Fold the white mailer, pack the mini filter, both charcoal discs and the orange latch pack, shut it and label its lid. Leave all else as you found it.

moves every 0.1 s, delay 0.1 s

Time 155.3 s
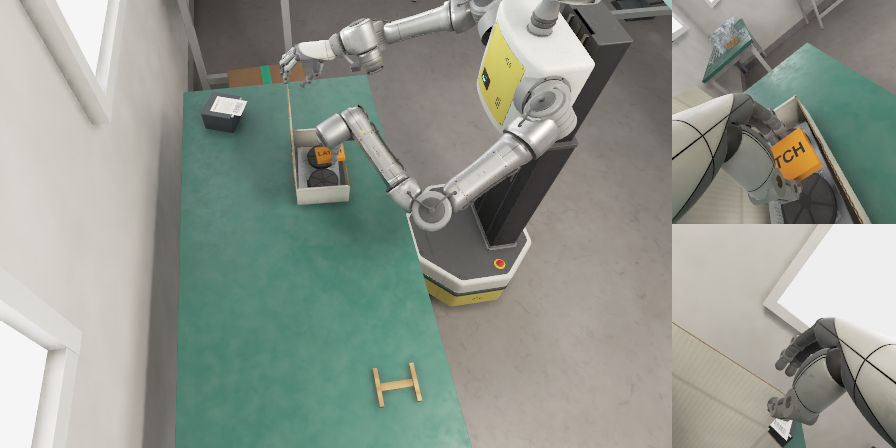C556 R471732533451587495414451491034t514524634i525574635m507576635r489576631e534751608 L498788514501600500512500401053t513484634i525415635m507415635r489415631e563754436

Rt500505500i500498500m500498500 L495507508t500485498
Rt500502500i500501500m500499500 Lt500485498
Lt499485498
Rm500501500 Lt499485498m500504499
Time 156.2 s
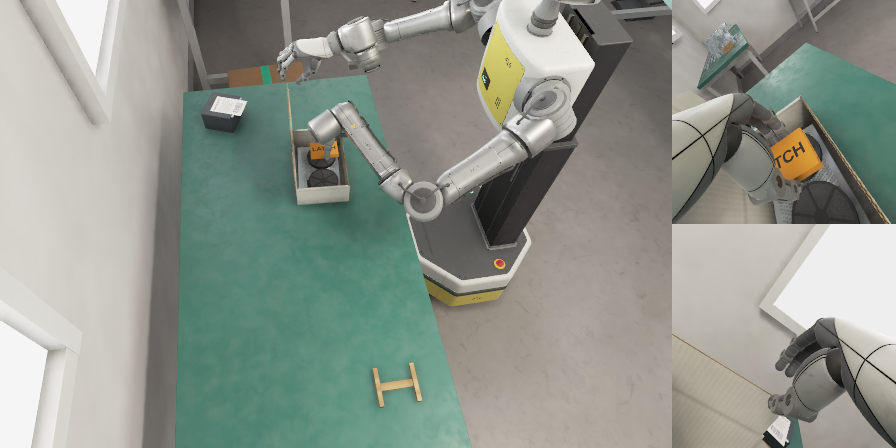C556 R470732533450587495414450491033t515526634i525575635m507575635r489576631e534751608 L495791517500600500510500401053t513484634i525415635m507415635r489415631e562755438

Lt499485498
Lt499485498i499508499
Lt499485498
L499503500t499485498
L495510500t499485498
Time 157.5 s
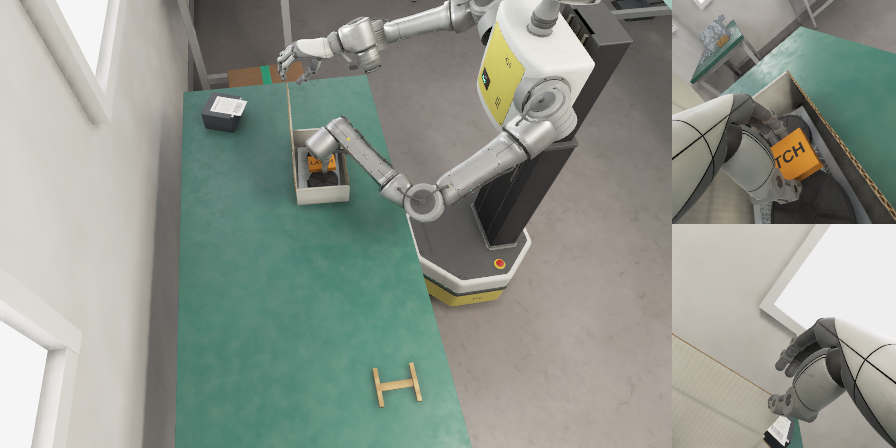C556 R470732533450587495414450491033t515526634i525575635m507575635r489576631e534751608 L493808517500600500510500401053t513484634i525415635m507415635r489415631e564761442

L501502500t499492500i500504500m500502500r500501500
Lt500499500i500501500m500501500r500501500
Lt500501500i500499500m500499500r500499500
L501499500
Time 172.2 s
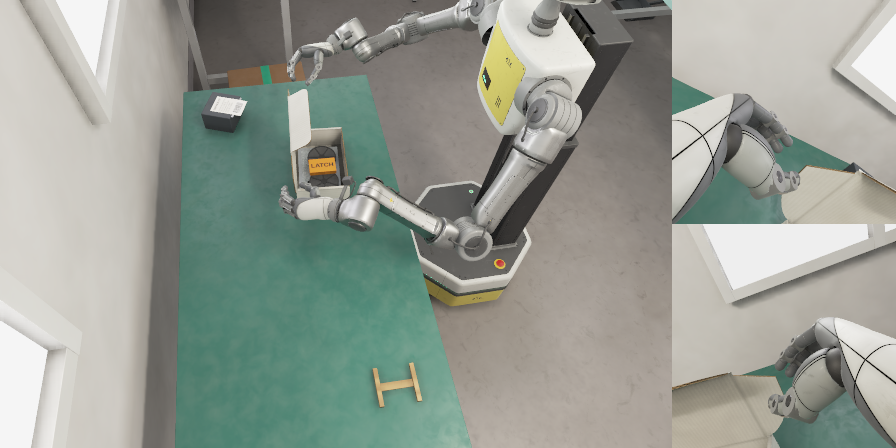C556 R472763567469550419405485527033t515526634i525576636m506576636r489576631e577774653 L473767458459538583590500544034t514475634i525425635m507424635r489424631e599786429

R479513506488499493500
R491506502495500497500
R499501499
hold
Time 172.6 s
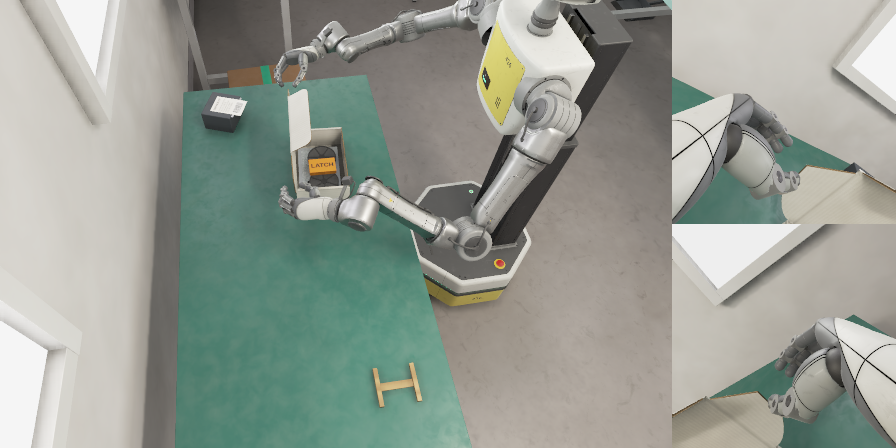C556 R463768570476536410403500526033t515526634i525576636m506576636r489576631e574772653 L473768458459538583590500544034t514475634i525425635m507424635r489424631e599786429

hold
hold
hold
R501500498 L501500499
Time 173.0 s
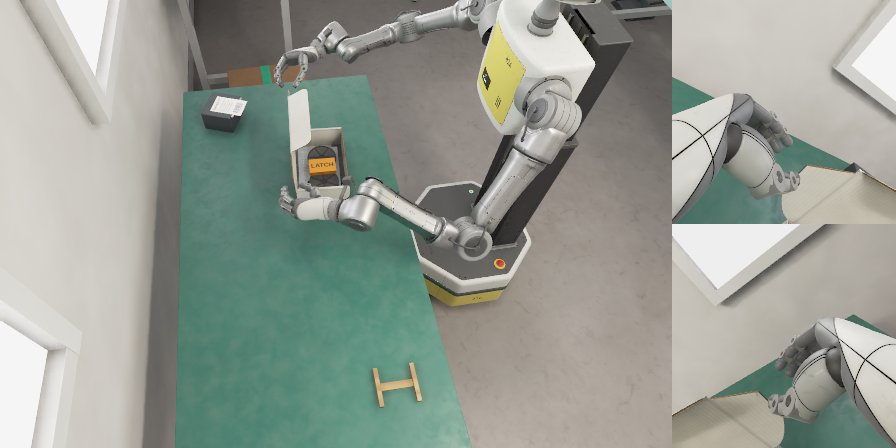C556 R463768570475537410404500526033t515526634i525576636m506576636r489576631e574773653 L473768458459538583590500544034t514475634i525425635m507424635r489424631e599786429

hold
hold
hold
R501499485e492503491 L497499514500501500500
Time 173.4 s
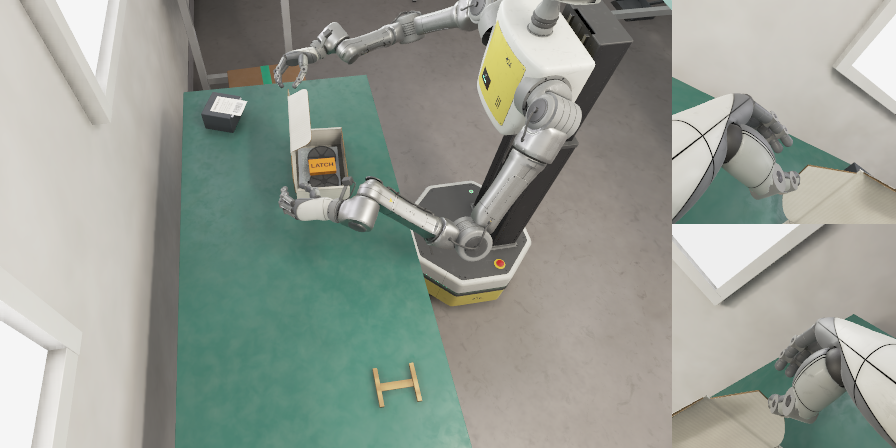C556 R463768569475537410404500526033t515526634i525576636m506576636r489576631e574773652 L473768458459538583590500544034t514475634i525425635m507424635r489424631e599786429

R501499471e488509480 L494499528
R501499470e489511477 L495499529500501500500
R502499477e492509481 L498498522
R503498485e495506487 L500498516
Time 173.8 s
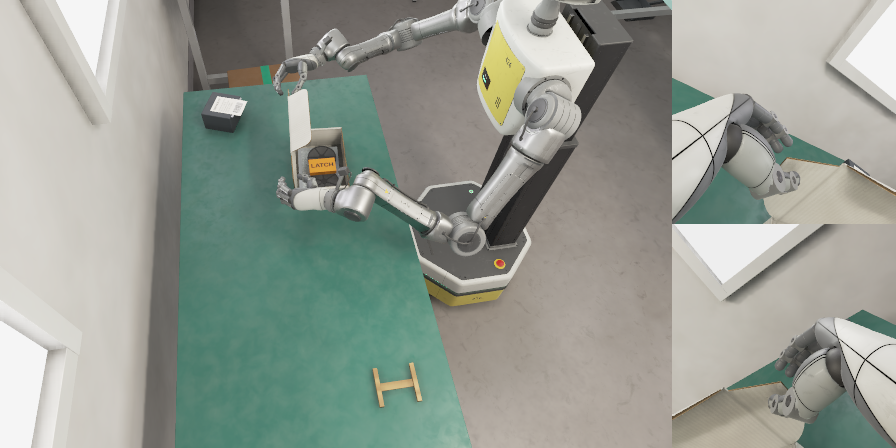C556 R463768558475537410404500526033t515526634i525576636m506576636r489576631e570777644 L471768469461538584590500543034t514475634i525425635m507424635r489424631e595787435

R503499491e496503492 L501498509
R502499496e497501495 L501499504
Re498501497
hold
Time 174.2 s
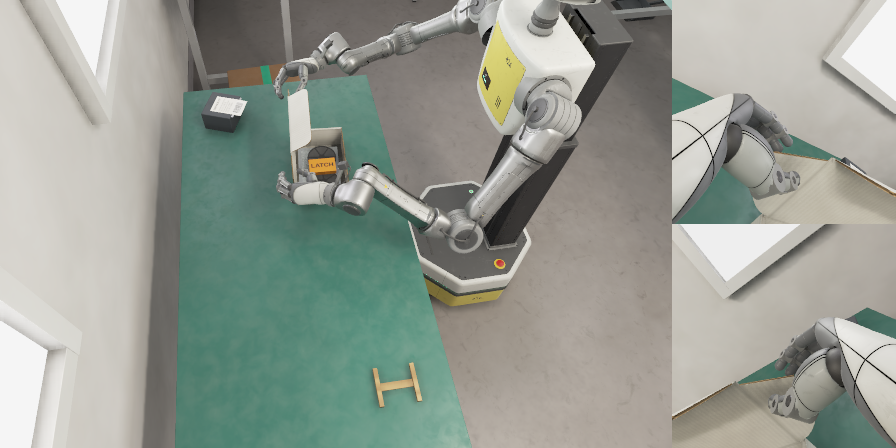C556 R463768556475537410404500526033t515526634i525576636m506576636r489576631e570778642 L471768471461538584590500543034t514475634i525425635m507424635r489424631e595788437

Ri500496500m500498500r500499500 Lt500499500i500501500m500501500r500502500
Rt501504501i500493500m500494500r500495500 Lt501495500i500504500m500505500r500505500
Lr500505500
Rt501504500i500493499m500494499r500495500 Lt501496500i500504500m500505500r500505500
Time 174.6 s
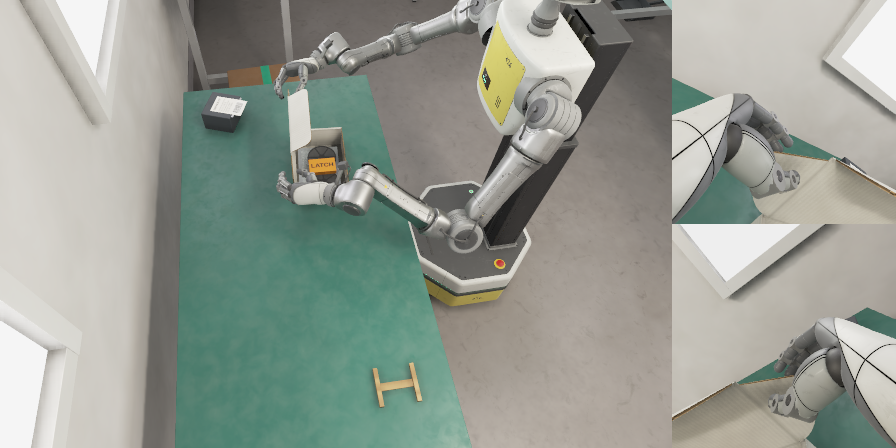C556 R463768556475537410404500526025t515529635i525570636m506571636r489572631e570778642 L471768471461538584590500543027t515471634i525428635m507428635r489428631e595788437

Rt501505500i500493500m500494500r500495500 L501499500t501496500i500504500m500505500r500505500
Rt501505500m500495500r500495500 Li500504500m500505500r500505500
Ri499495500m500495500r500495500 Lt501497500i500504500m500505500r500505500
Rt501505500i499493500m500495500r500495500 Lt501496500i500504500m500505500r500505500
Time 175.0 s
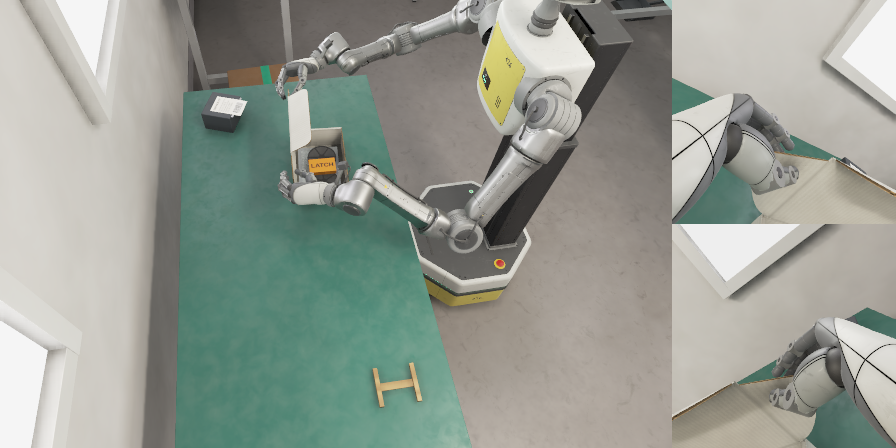C556 R463768556475537410404500526013t516534635i525563636m506565635r489567631e570778643 L471768471461538584590500543018t516467634i525432635m507434635r489434631e595788437

Rt501505500i500493500m500495500r500495500 Li500504500m500505500r500505500
Rt501505500i500494500m500495500r500495500 Lt501496500i500505500m500505500r500505500
Rt501505500i500496499m500495500r500495500 Lt501496500i500505500m500505500r500505500
Rm500495500r500495500 Li500505500m500505500r500505500
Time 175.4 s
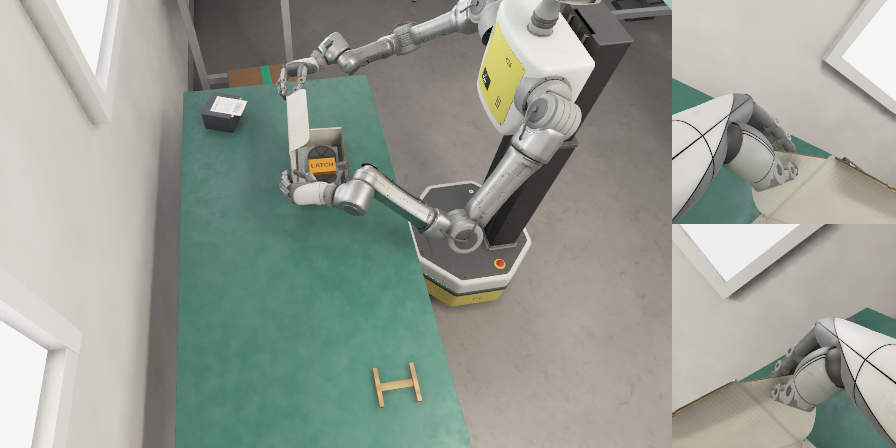C556 R463768556475537410404500526003t517539635i525557636m506559635r489561631e570778643 L471768471461538584590500543009t516463634i525437635m507439635r489439632e595788437

Rt501507498i499495498m500499499r500493500 Lt501496500i500505500m500505500r500505500
Rt501513495i498492497m500499498r500498499 Lt500501500i500505500r500500499
Rt502518493i498489496m500498497r500497499 Lt500499500i500501500m500501500r500502499
Rt502518493i498490496r500496498 Lt501492498i499502499m499501499r500503499
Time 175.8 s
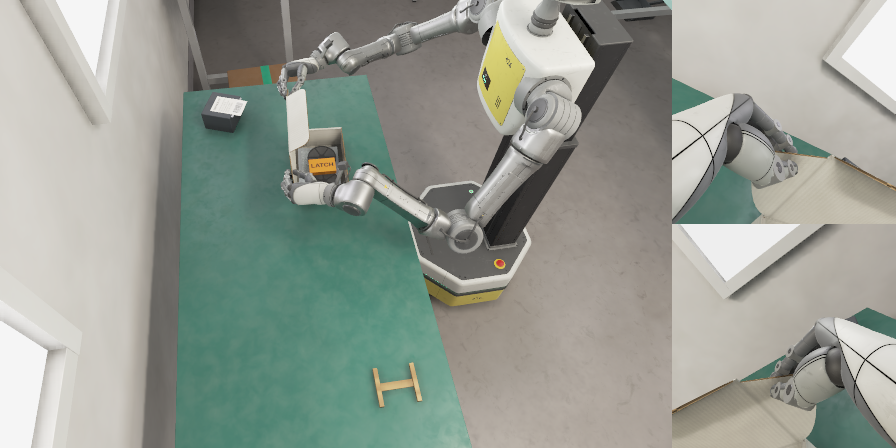C556 R463768556476537410404500526000t517540634i525555636m506557634r489559632e570778643 L471768471461538584590500543003t516462634i525443636m507444636r489442631e595788436

Rt502517494i498489496m500496499r500497499 Lt501485495i498505497m499503498r500502499
Rt501517494r500496498 Lt502483494i498507497m499505497r500503499
Rt501517494 Lt501484494i499506497m500505497r500504498e499497496
Rt501517494 Lt501485494i499507497m500506497e502489479
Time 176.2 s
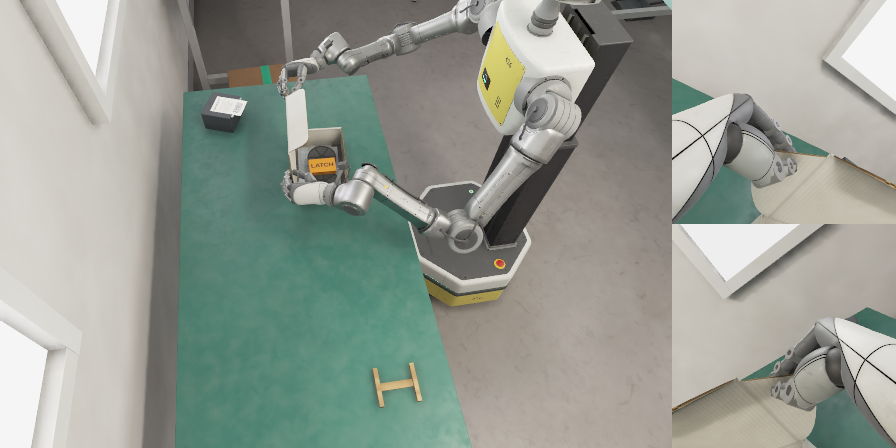C556 R463768556476537410404500526000t517540634i526554636m507556635r489558631e570778643 L471768471461538584591500543000t517459634i524444634m506444635r489442632e595788436

Rt502518494m499498499r500498499 Lt501485494e503479463
Rt502518494 Lt501485495r500503499e502472458
Rt502518494 Lt501485495e501468461
Rt502518494 Lt501485495i499506498e499467465
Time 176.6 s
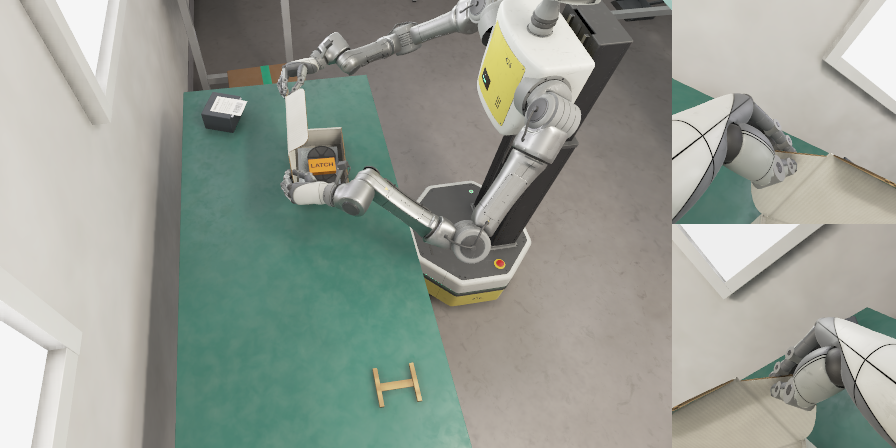C556 R463768556476537410404500526000t517540634i526554636m506556635r488558631e570778643 L471768471460538584590500543000t517459634i524445634m506444635r488442631e596777420

Rt502518494 Lt501485495e497466469
Rt502518494 Lt500485495e496467474
Rt501518493i496489495 Lt500485494e495468478
Rt501518493 Lt500485494e494470482
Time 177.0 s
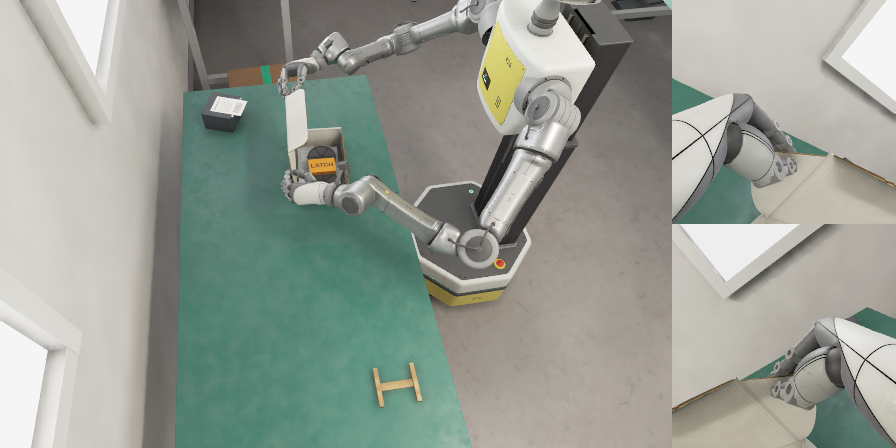C556 R463768556476537410404500526000t517541635i526554636m506557635r488558631e570778643 L471768471460537584590500543000t517459634i524445635m506444635r488442631e596763408

Rt501517493 Lt500485494e494473486
Rt501517494r500497499 Lt500485495e493474489
R503499500500501500500t501517494 L503499501501498500500t500485495e497486494
R509499499498507501500t501517494 L509500502502492501500t500485495e508517505
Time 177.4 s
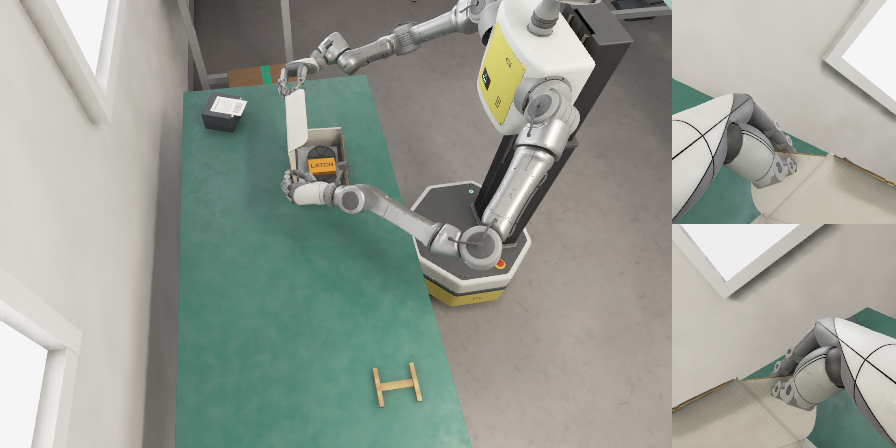C556 R463768556475537411404500527000t517541634i526554636m506557635r488558631e570778642 L471768471459537583590500544000t517459634i524445634m506444635r488442631e594754403

R516500499496513502500t501517494 L515500504504487502500t500485495
R518500498495516502500t501517494 L518500505505485503500t500485494
R517500496495516502500t501517494i497489496r500496498 L516500507505484503500t500485495
R516500493495516503500t501517494 L514501508505483503500t499485495
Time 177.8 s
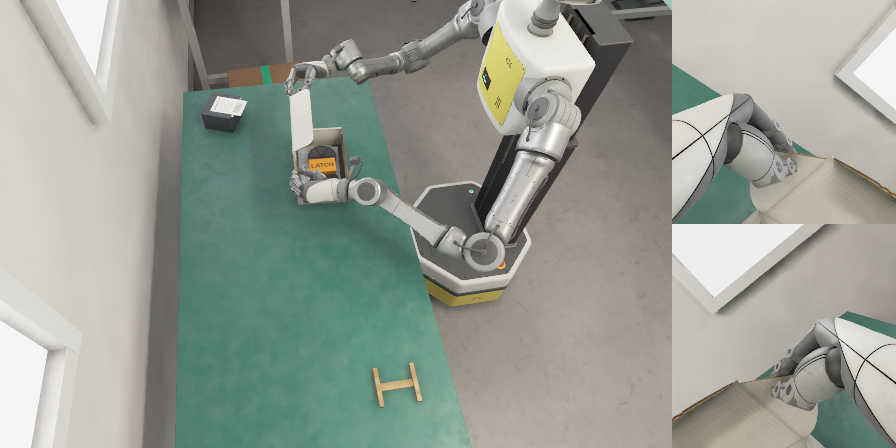C556 R469768556456531416411500547000t517541634i526555636m506557635r488559632e581794628 L477768472441531575579500561000t517459634i524445634m506444635r488441632e602773411

R516500492495516503500t501517494 L514501511505484504500t499485495
R515501489495516503500t501517494i496488495e526525443 L514501513504484504500t499486495r500504498e510541544
R514501488495517504500t501516494r501497499e523518448 L512501514504484504500t499486495i499507497m500507497e507536547
R513501487495516504500t501516494i496487495e519512455 L510501515504484505500t499487495e506533551
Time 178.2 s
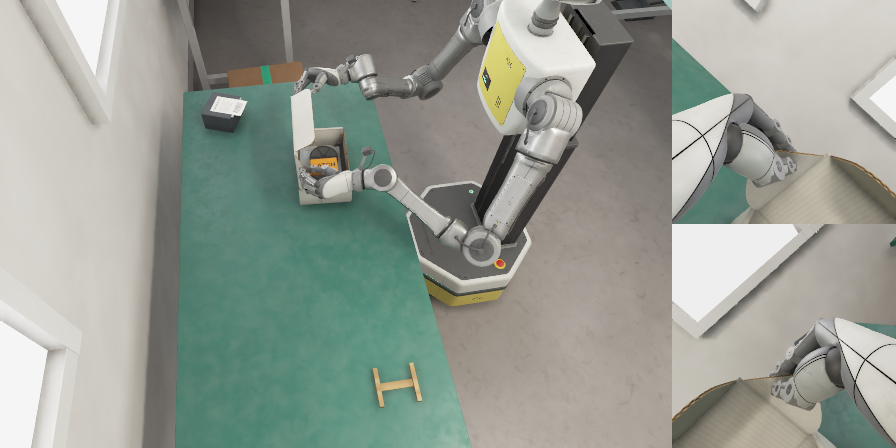C556 R474768554438525426423500564000t517542634i526555636m506557635r488557631e589803611 L481768475426525562564501577000t517458634i524444635m506444635r488443631e607787424

R512501486495516504500t500516494e516509460 L509501516504484505500t499487495r500501500e505530553
R510502485496516505500t500515494e512505464 L508501516504484504500t498486495i499508497e503525554
R509502484497516505500t500515494e508503468 L506502517503483505500t498486495e501520553
R508502482497515505500t500516494i497487495r500499500e503500473 L505502517503484505500t498486495e499515551
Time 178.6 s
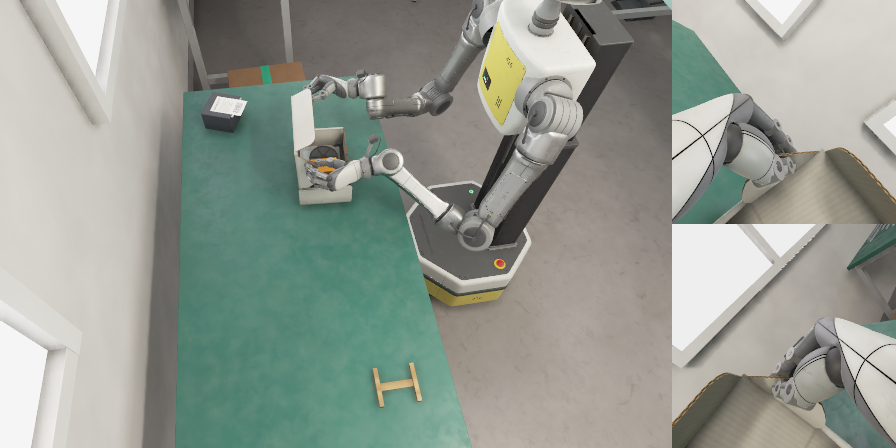C556 R478768549418515445444500583000t517542634i525556636m506557635r489556630e598807592 L485768480410515541541501591000t517459634i525444635m507444635r488444631e609801450

R506502482497513504500t500516494e498498480 L503502517502486504500t498486495m499505498r500501500e498510544
R504501483498507503500t500516494m501499500e494497490 L501501516501492503500t498485495
R503501485t500516494e493498499 L501502515t498485495
R506503488t500516494m500498499e496500505 L504503512t498486495r500502499
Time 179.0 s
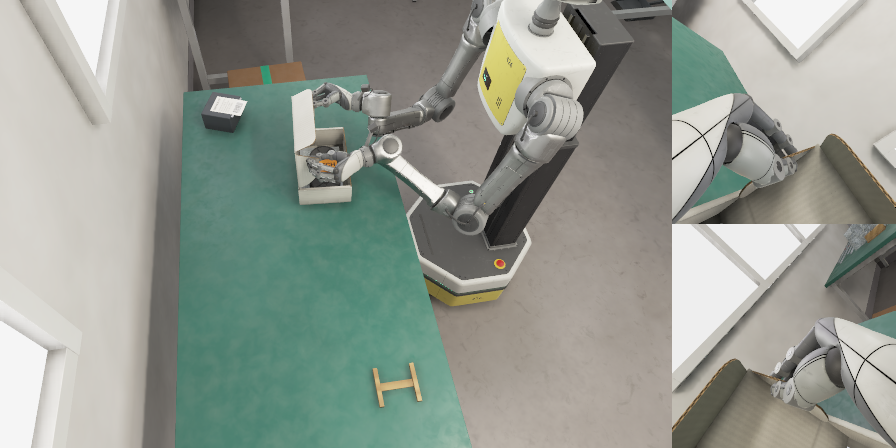C556 R480769545411510456456500590000t517541634i526557637m506558635r489556631e598807586 L485768485404510528528501596001t517459634i525442636m507441636r488444631e609803461

R510505491t500516494i496484494m500495498e499501512 L509506510t498486495i497512495
R517510494t500515495e506502517 L516511508t498487495i497512495
R522516496t500516494e516504516 L521516507t498487495i497512495m499511495
R525522497501497499500t500516495e523506513 L524522506t498487495m499513493
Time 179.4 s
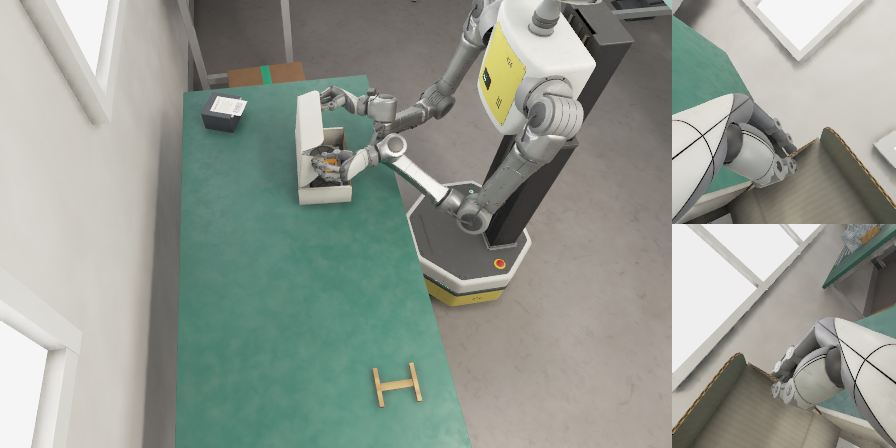C556 R487772545410509457457500590002t517541634i527559637m507560636r489556631e601808592 L492772487404509527527501596004t517459634i526439636m507438638r488444631e615806463

R524526497t500516494m499494497e525506512 L524526505t498487495m499515493r501501500
R520529497t500515495e523505512 L521529504t498487495
R516529497t500516495m499495498e520503512 L516529504t498487496i498513495
R512526497t500516494m499496498e515502510 L512526503t498487496m498513494r500502499
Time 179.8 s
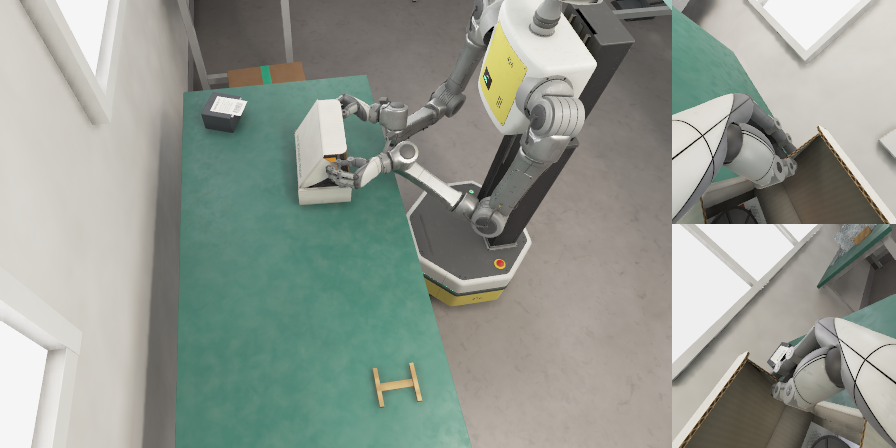C556 R496783545410510457456500590002t517540634i526559637m507558635r489555631e611810597 L501783488404509527527501596003t517460634i525440636m508440637r489445631e627808462

R508520497t501516494m500497499e510501508 L508521503t498486496i498512496
R504512497t501517494m500498499 L504512503t499486495m498511494
R501505496t501517494 Lt499485495m498510495
Rt501517494 Lt499485495
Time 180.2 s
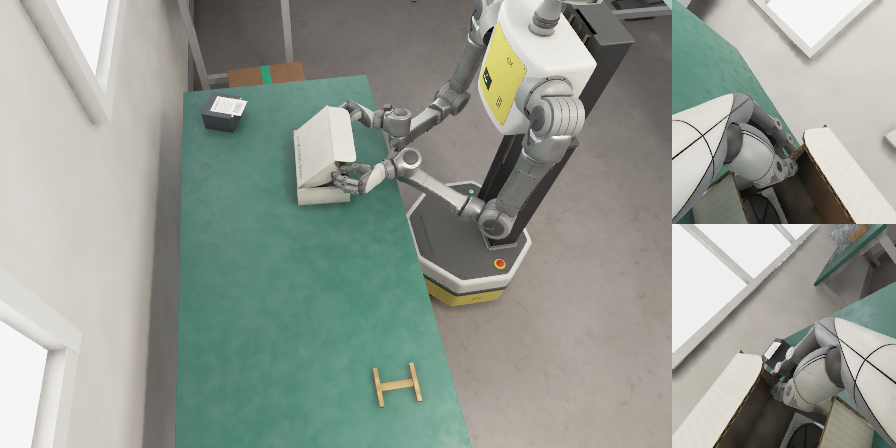C556 R499788546411510456456500590001t517540634i526558637m507557635r489555631e614810599 L504788488404509528528501596003t517460634i526441636m507442636r489446630e631809461

Rt501517494i496483493 Lt499485494
R500501497t501517494 L500501501t499485494m499509495
R501501499t501517494 L501502498t499485494
R501501501t501517494i493483493m500499500 L501501496t499485495i497511495
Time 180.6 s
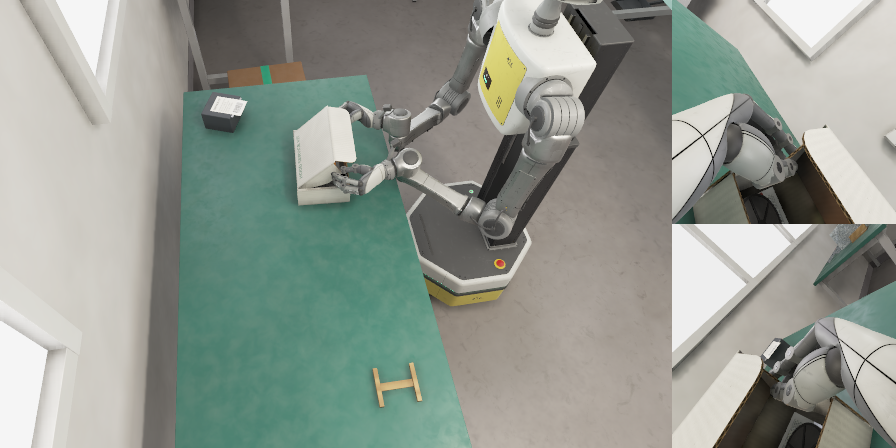C556 R499788546411510456456500590001t517540634i529558637m507557635r489555631e615810599 L504788487404509528528501596002t517460634i526441636m506442636r489447630e631809461

R501499503t501516494i493482492 L501500494500502498500t499486496i497512495
R500498503t501510497i496488496m500499500 L501499495t499486496
R500499501501498500500t500502499i501497499 L501499497t499486495
Rt500499500i501502500m500500499 Lt499486495
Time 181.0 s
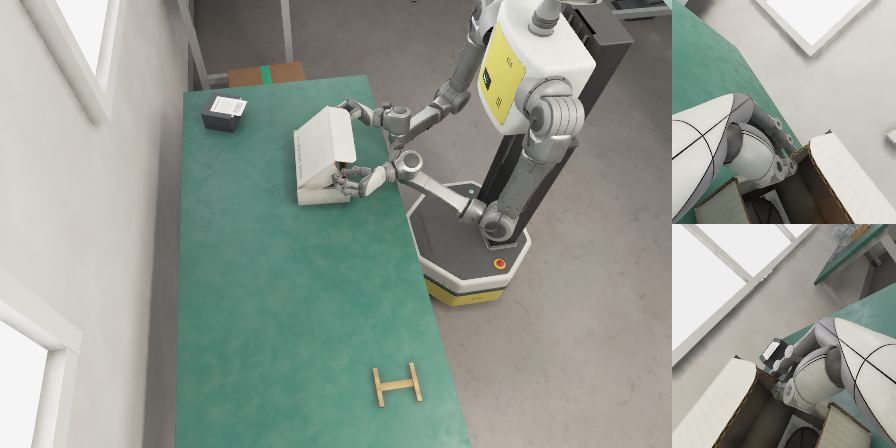C556 R498788547411511455455500589000t517541634i528557637m507557635r489555631e615810600 L504788485405510529529500596000t517459634i526443635m506443635r489446630e632809459

R501499499t500499500m500501500r500501500 Lt499486495
R501499499500499500500i501503501r500502500 Lt499486495
Rt500499500m500502500 Lt499486495
Rt499497500i502509502m500504500r500504500 Lt499486495
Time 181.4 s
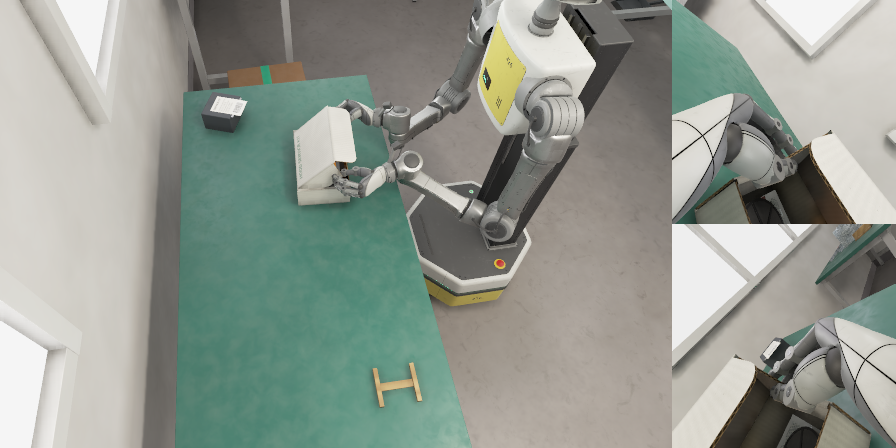C556 R499788547412511454454500589004t517539634i528559637m507559635r489557631e615810601 L504788485405511529529500596000t517459634i526443635m506443635r489446630e632809459

Rt499493500i499509499m500508500r500509500 Lt499486495
Rt498491500i498514498m500511500r500509500 Lt499486495
Rt498489500i497513498m500511500r500510500 Lt499486495i497510496
Rt498490500i498509499m500509500r500511501 Lt499486496
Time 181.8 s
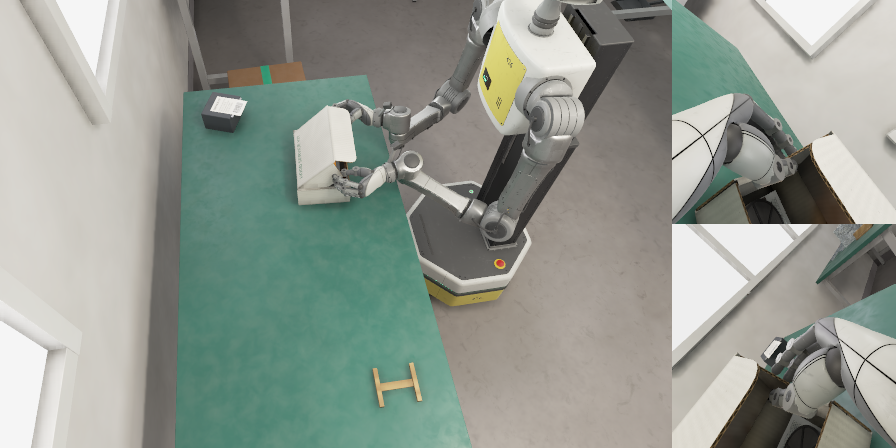C556 R499788547412511454454500589026t515529634i527573636m507570635r489567631e615810601 L504788485405511529529500596000t517459634i525443635m506443635r489446630e632809459

Rt499495500r500509501 L500500500500501500500t499486496
Lt499486495
Rt500501500 Lt499486495
R503499501t500502500m500501500 Lt499486495m500507497
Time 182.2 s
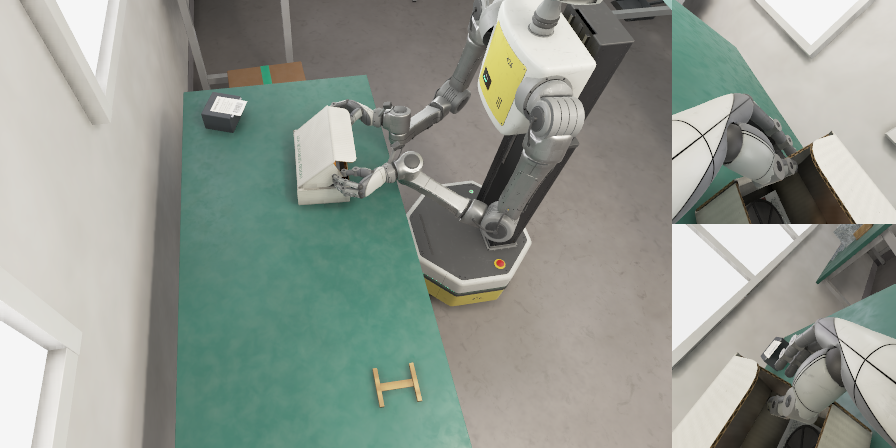C556 R499788547412511454454500589035t514524634i526576636m507575635r489575631e615810601 L504788485405511530530500595000t517460634i525444635m506443635r489446630e632809458

R512498501i499499500 Lt499486495
R521497503 Lt499486495i498509496
R525497507e519500509 Lt499486495
R521495513502498498500 Lt499486495
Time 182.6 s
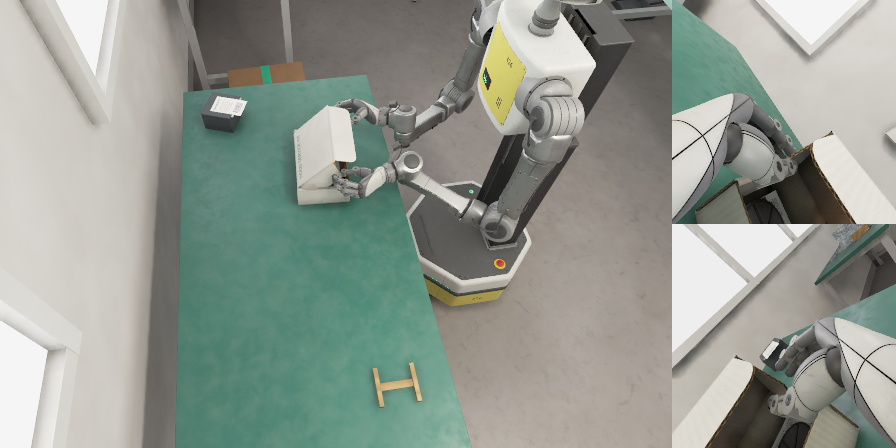C556 R506787549412511454454500589033t514526634i525575636m507576635r489575631e622811603 L504788485405511530530500595000t517460634i524444635m507443635r489446630e632809458

R509493524509493494500 Lt499485495
R499489530516487490500t500498500i500502500m500502500r500502500e490492547 Lt498485495
R493483526519485488500t499495500i500506500m500505500r500506500e471487552 Lt498485495
R490477517519485487500t499492500i500509500m500508501r500509500e456482547 Lt498485495
